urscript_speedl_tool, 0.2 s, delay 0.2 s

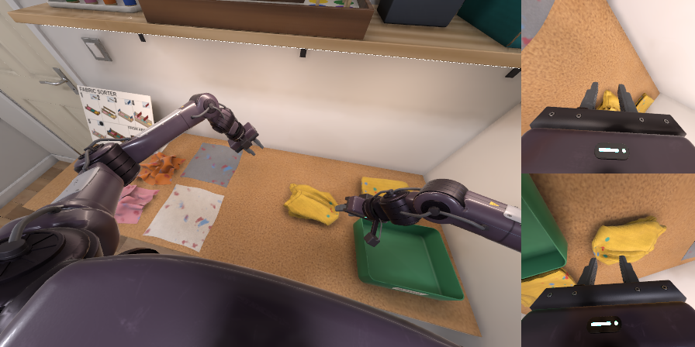R 296 571 251, -16 92 36, -93 -26 24, 41. L -17 538 517, 53 83 18, 76 -55 34, 36. Base. Camera 712, 0 81 59, 100 0 0

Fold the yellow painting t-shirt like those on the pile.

speedl(in_tool([0.000, 0.000, 0.000, 0.00, 0.00, 0.00]), a=5) # right
rq_move(161) # right
speedl(in_tool([-0.054, 0.040, 0.075, -0.17, -0.16, -0.05]), a=5) # left
rq_move(171) # left
set_base([0.000, 0.000, 0.00])
